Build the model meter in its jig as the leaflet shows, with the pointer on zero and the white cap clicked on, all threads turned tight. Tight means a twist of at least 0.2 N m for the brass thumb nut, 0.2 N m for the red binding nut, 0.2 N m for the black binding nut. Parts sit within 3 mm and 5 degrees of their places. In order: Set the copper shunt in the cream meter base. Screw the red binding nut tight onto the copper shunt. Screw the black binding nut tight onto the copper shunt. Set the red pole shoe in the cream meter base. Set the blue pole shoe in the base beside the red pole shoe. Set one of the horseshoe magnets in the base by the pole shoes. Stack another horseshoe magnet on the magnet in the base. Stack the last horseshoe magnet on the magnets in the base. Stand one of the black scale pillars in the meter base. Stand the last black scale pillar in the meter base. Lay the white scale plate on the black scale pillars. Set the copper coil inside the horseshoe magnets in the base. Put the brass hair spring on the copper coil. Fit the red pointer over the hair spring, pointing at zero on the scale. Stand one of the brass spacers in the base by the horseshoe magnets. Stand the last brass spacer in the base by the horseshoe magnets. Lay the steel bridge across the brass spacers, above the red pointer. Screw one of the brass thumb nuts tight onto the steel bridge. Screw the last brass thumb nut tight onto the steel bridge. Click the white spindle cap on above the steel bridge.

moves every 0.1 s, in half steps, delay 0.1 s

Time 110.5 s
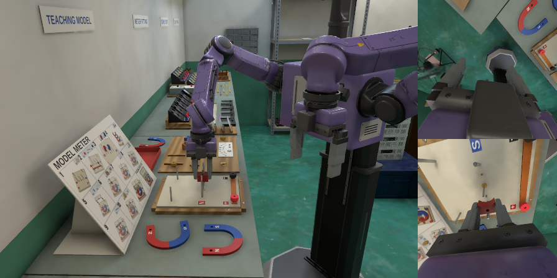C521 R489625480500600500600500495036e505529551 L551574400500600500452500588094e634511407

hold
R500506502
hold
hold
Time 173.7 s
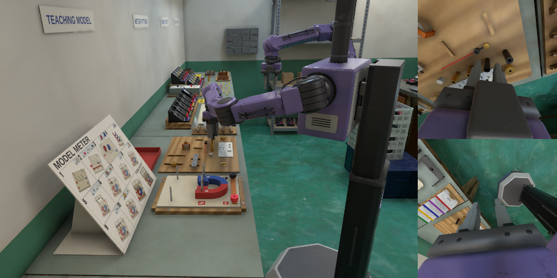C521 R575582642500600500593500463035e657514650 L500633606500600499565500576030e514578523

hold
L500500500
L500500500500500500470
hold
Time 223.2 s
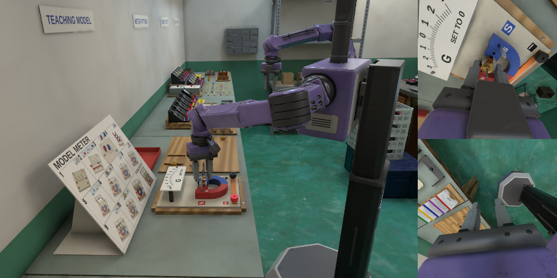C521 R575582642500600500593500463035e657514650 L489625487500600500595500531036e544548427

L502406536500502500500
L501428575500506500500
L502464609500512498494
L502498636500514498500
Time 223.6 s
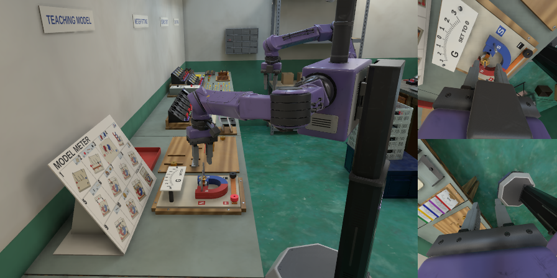C521 R575582642500600500593500463035e657514650 L489611494499600500596501530034e538551429

L502512644500514500500
L502518646500512500500
L506518643500512500500e409562602
L506520643500512500500e418562610
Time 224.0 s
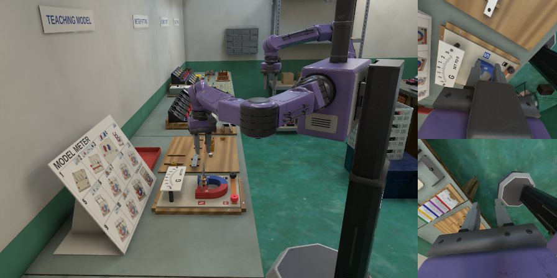C521 R575582642500600500593500463035e657514650 L489613518500600500598500522030e521561444

L504520644500514502500e430558616
L504524644502514502500e441552622
L504522644502514502500e451544631
L504522644502512500500e461536633
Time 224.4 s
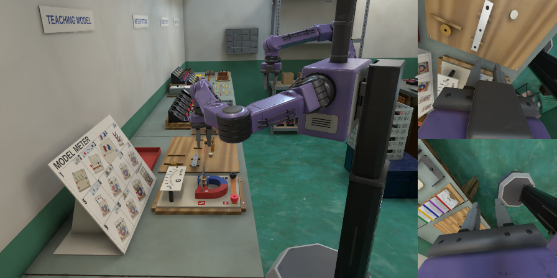C521 R575582642500600500593500463035e657514650 L490617543500600499599500514030e509570465

L504522644500512500500e472530635
L504522644500514502500e482526637
L504522644500514502500e493520640
L504522644502514502500e505518639
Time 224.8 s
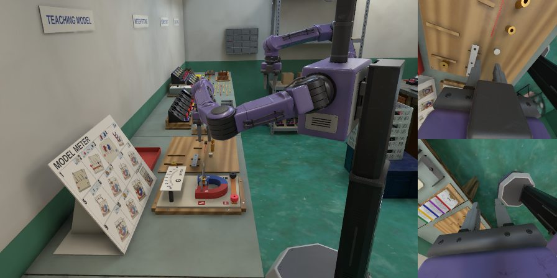C521 R575582642500600500593500463035e657514650 L490620567500600499600500507030e505575488

L503522642502512502500e516514643
L501522640502512502500e528510641
L502524634502512502500e537504636
L501528608502510502500e538504611
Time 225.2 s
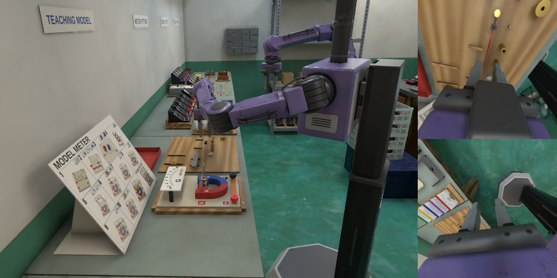C521 R575582642500600500593500463035e657514650 L491624591500600499600500499030e509577513

L501530575502508502500
L499524539
L497514515
hold
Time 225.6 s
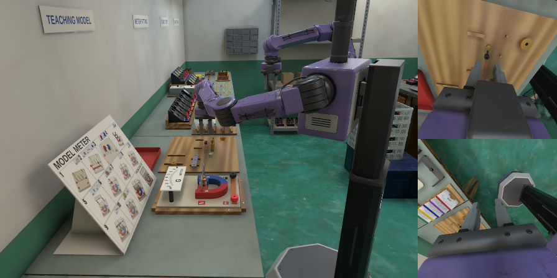C521 R575582642500600500593500463035e657514650 L491628604500600499600500495030e513577523

hold
hold
hold
hold
hold
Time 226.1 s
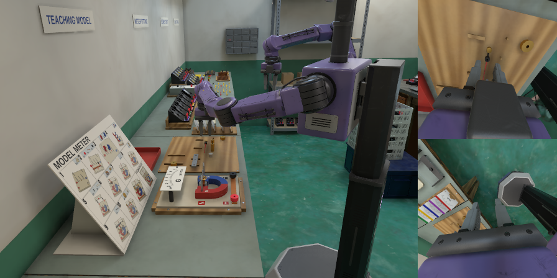C521 R575582642500600500593500463035e657514650 L491629604500600500600500495030e513577523

L500520500
L500540500
L500558500
L500558500
L500544500e509520504
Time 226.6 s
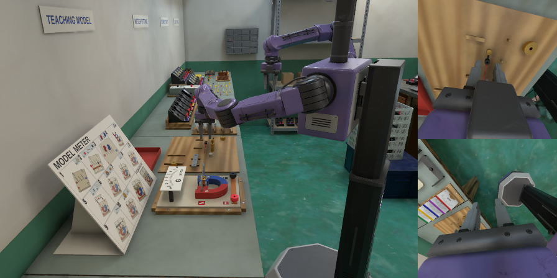C521 R575582642500600500593500463035e657514650 L491635604500600500600500495030e514580523

L500526500e507516505
hold
hold
hold
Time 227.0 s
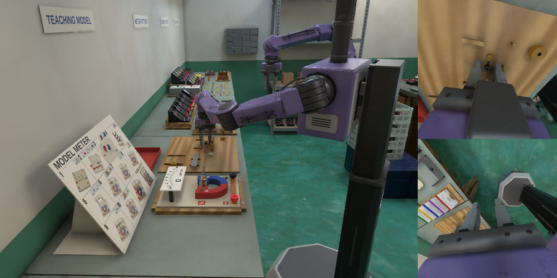C521 R575582642500600500593500463035e657514650 L491640604500600500600500495030e515582524

L500500500500500500470
hold
hold
hold
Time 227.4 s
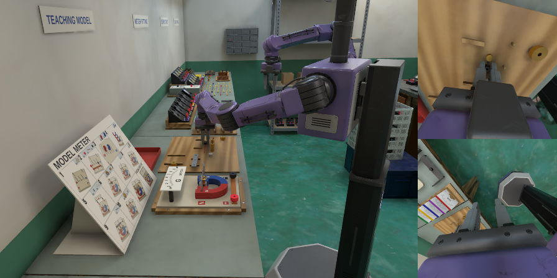C521 R575582642500600500593500463035e657514650 L491640604500600500600500495013e515582524

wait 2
L500476500
L502452498
L499418484500504500500e478472480
L499404464500512500500e470470459
L499416425500528500500e461482422
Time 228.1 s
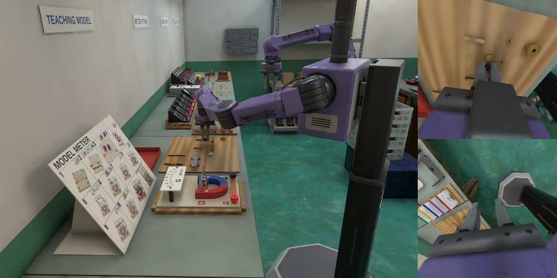C521 R575582642500600500593500463035e657514650 L491631603500600500600500494013e512578520

L498444391500544500500e462498389
L495472363498552498500e468508366
L496484354498556498500e477506360
L496486352498556498500e489502360
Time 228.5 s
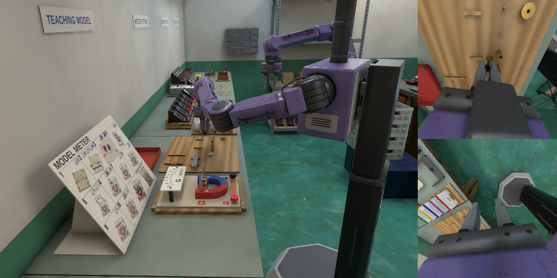C521 R575582642500600500593500463035e657514650 L490622585499600501596501470013e507578500

L498486354498558498500e499498360
L498486354498558498500e510494362
L498486352498556498500e520488362
L498486352498556500500e530482364
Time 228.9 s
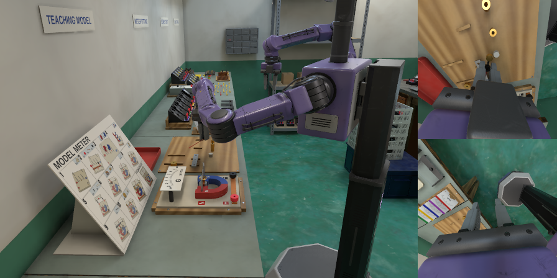C521 R575582642500600500593500463035e658514650 L490619561500600501581501441013e508577476

L498486352498556500500e538462363
L498486354498558500500e547444366
L498486354498558498500e557428368
L498486354498556498500e569420376
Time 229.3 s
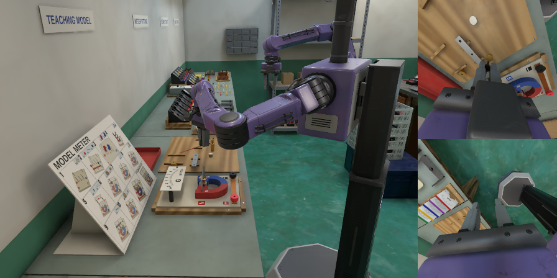C521 R575582642500600500593500463035e657514650 L490617536499600501557501418013e515569453

L498486352498556498500e581418386
L498484352500556498500
L498484354500556500500
L497484358500556500500
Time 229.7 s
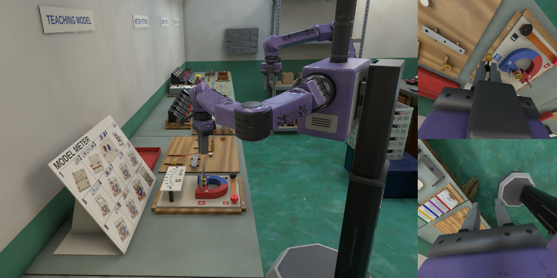C521 R575582642500600500593500463035e657514650 L489614512500600500528500404013e530555435

L498488366498552500500
L497502393498542500500
L499518425500530500500
L499520460
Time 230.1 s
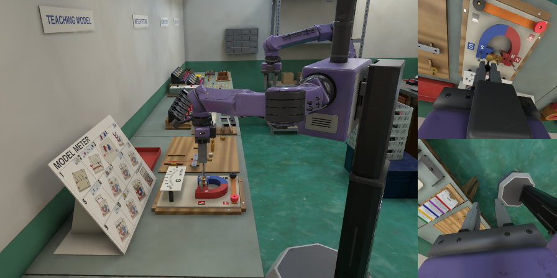C521 R575582642500600500593500463035e657514650 L489613491500600500500500400013e544546427

hold
L499504496498502500500
hold
hold
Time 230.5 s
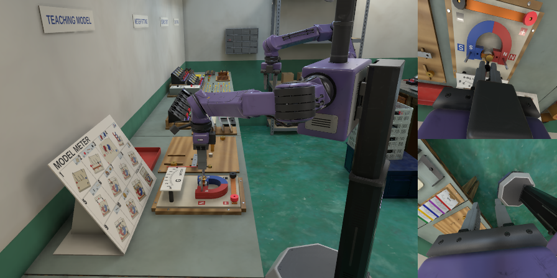C521 R575582642500600500593500463035e657514650 L489615487500600500495500400013e545545426

hold
hold
L500504500
L500510502
L500514502
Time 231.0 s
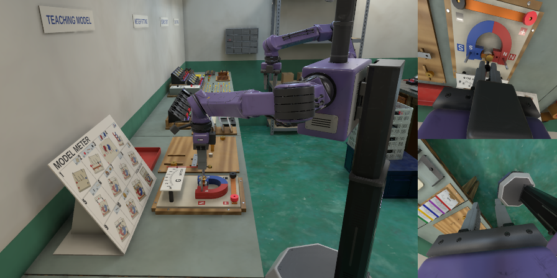C521 R575582642500600500593500463035e657514650 L489616487500600500495500400013e545545426

L500516502
L500512500
hold
hold
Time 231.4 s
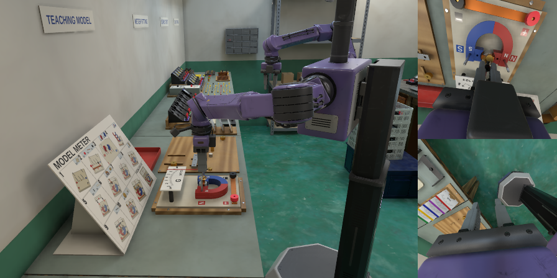C521 R575582642500600500593500463035e657514650 L489618487500600500495500400013e544546427

hold
L500510500
L500520500
L500526500
L500526500
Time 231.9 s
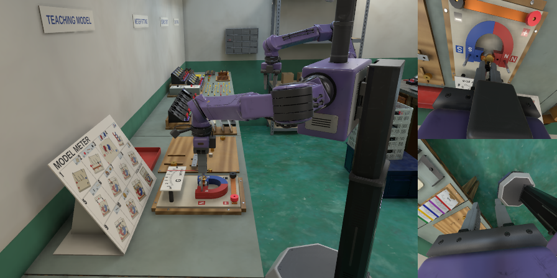C521 R575582642500600500593500463035e657514650 L489620487500600500495500400013e544546427

L500522500
L500516500
L500510500
hold
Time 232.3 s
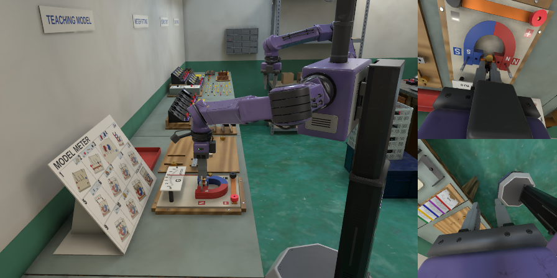C521 R575582642500600500593500463035e657514650 L489624487500600500495500400013e543547427

hold
hold
L500500500500502500510
hold
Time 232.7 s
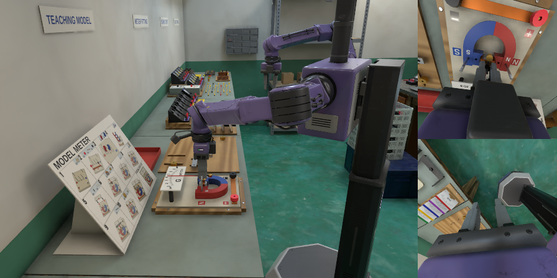C521 R575582642500600500593500463035e657514650 L489624487500600500495500400018e543547427

hold
L500500500
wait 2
L500478500
L501456504
L503432526500498500500
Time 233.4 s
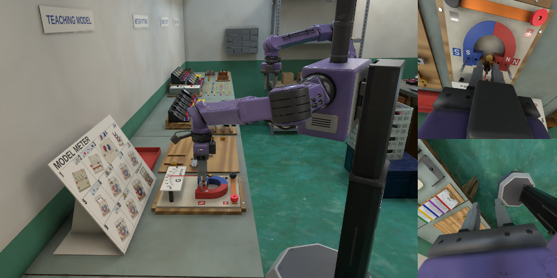C521 R575582642500600500593500463035e657514650 L489623487500600500494500400023e544546427

L508426555500496500500
L511446594500496500500
L514476620500496500507
L514502636500496498500
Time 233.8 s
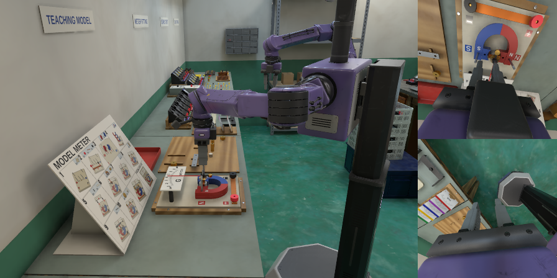C521 R575582642500600500593500463035e657514650 L490612497499600500496500400024e537550430

L514514642500494498500
L515518642502494500500e407578592
L515520642502494500500e415578603
L517522641502494500500e425574613
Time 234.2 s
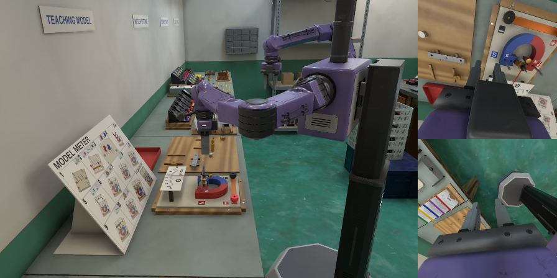C521 R575582642500600500593500463035e657514650 L492614521500600500499500400030e520563445

L515522642500494500500e433564622
L515522642500494502500e444556628
L515522642500494502500e454546630
L515522640500494502500e466538628
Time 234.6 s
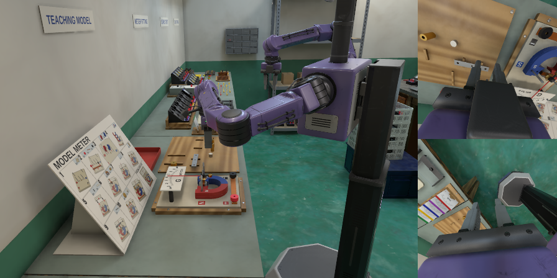C521 R575582642500600500593500463035e657514650 L495618545500600500503499400030e510574466

L517522639e475530633
L515524638502494502500e487526628
L516524631e496522625
L511528606502496502500e504518599
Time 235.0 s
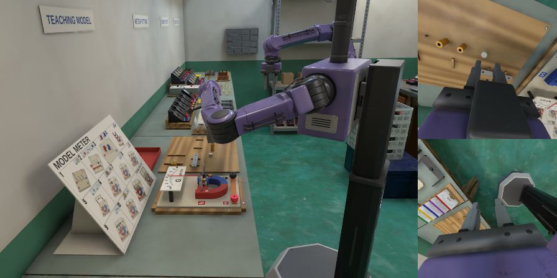C521 R575582642500600500593500463035e657514650 L497622568500600499506499400030e506578489

L507530572e509518570
L503524538
L501514514502498500500
L498504502
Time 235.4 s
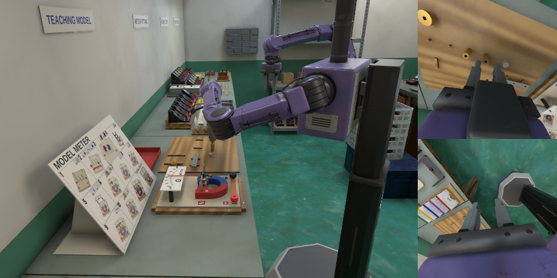C521 R575582642500600500593500463035e657514650 L499626581500600500507500400030e507581498

hold
hold
hold
hold
L500516500
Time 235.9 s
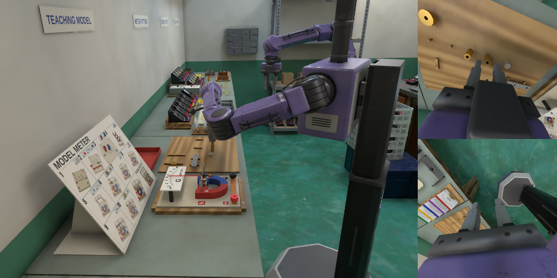C521 R575582642500600500593500463035e657514650 L499626581500600500508500400030e507581498

L500532500
L500546500
L500546500
L500536500e508522501
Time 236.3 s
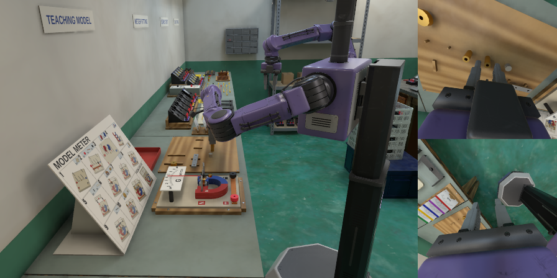C521 R575582642500600500593500463035e657514650 L498631581500600500508500400030e508583498

L500522500
L500508500
hold
hold
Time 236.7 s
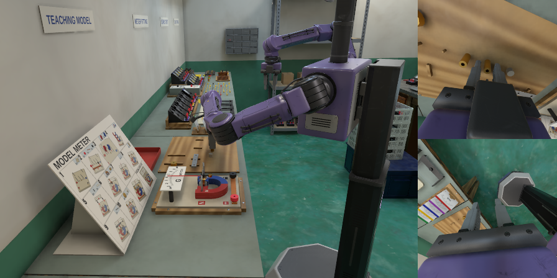C521 R575582642500600500593500463035e657514650 L498635581500600500508500400030e509585498

L500500500
L500500500500500500470
hold
hold
hold
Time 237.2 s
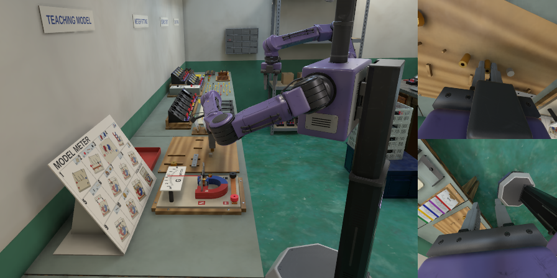C521 R575582642500600500593500463035e657514650 L498635581500600500508500400015e509585497

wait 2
L500478498
L501456492
L496434464500502500500
L493428430e484464436
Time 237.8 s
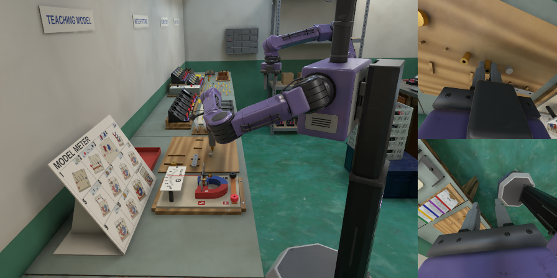C521 R575582642500600500593500463035e657514650 L498629579500600500507500400015e508582496

L489438396500504500500e490468402
L487450374e501472382
L485462362498504498500e511468370
L487464360498504498500e521464370
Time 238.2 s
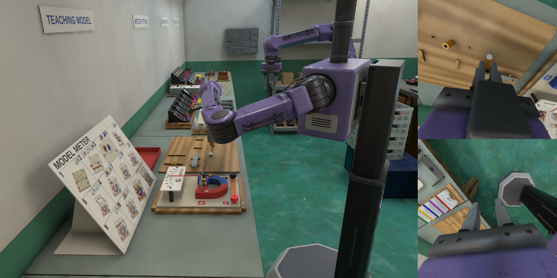C521 R575582642500600500593500463035e657514650 L496620561499600501506501400015e507577477

L487466360498506498500e531460370
L487466360498506500500e542454372
L487466360498506500500e552448375
L487466360
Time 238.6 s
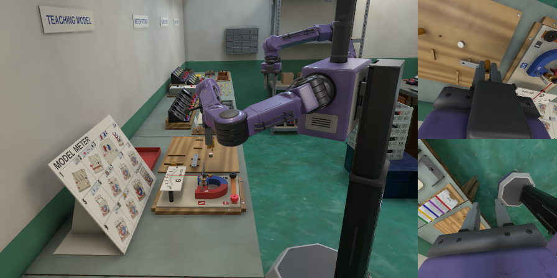C521 R575582642500600500593500463035e657514650 L494614537499600501502501400015e514569456

L487466360498506498500
L485468358
L485470358500506498500
L486476358
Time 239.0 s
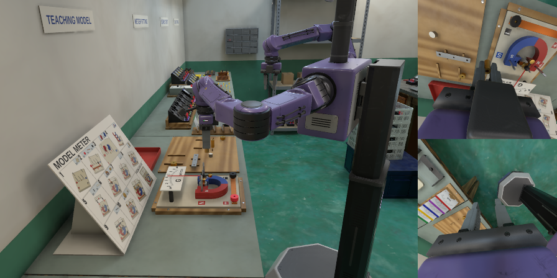C521 R575582642500600500593500463035e657514650 L492609514500600500500500400015e527557437

L486484356500504500500
L486490358498504500500
L486494358498506500500
L486498366
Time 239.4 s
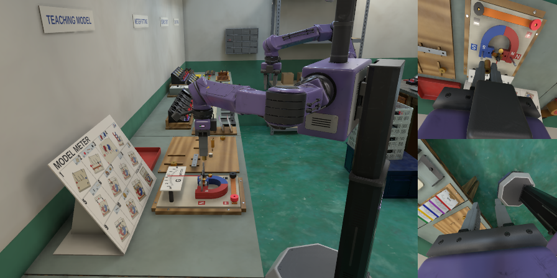C521 R575582642500600500593500463035e657514650 L490607490500600500497500400015e544546426

L489510394500504500500
L493522428
L498522464
hold
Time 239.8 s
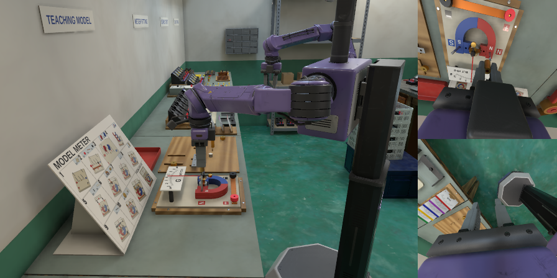C521 R575582642500600500593500463035e657514650 L488609475500600501495501400015e553543423

hold
hold
hold
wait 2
L498504500
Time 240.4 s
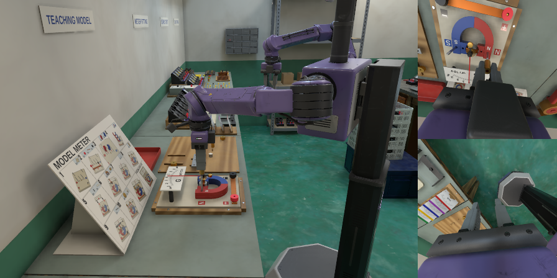C521 R575582642500600500593500463035e657514650 L488610475500600500495500400015e554543423

L498510500
L500514500
L500514500
L500510500
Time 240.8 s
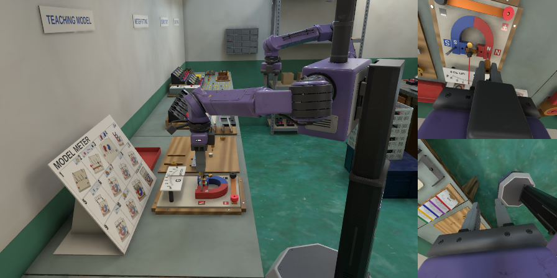C521 R575582642500600500593500463035e657514650 L488612475500600500495500400015e553544423

hold
hold
hold
L500514500
L500530500
